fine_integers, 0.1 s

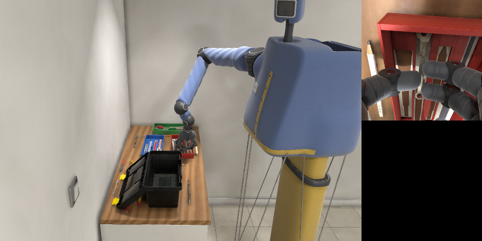R 389 -583 38, -1 -33 -94, 100 -6 1, 0, tips 0 -12 159, 15 10 160, -15 10 160. Base. Camera 718 1294 1061, -14 -91 -39, -99 15 1
38890,-58336,3849,20962,19806,-3528,0,0,-1232,15877,1517,998,16020,-1517,1011,16011,0,0,0

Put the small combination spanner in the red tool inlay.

38964,-58143,3687,20956,19820,-3503,0,0,-924,15743,1517,611,15810,-1517,694,15843,-3,-3,-5
